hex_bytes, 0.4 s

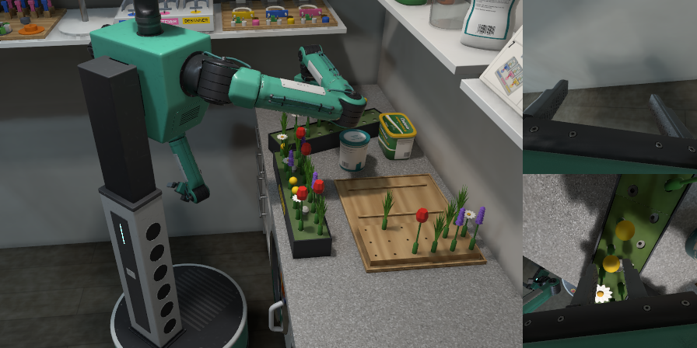R 168 869 1735, -1 100 -1, 82 0 -58, 34. L -396 1353 1864, -54 44 72, 75 64 16, 110. Base. Camera 1939, -1 56 83, 100 2 0

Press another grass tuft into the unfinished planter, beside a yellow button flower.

7489A0454800800800B12800800800800800800000800800800
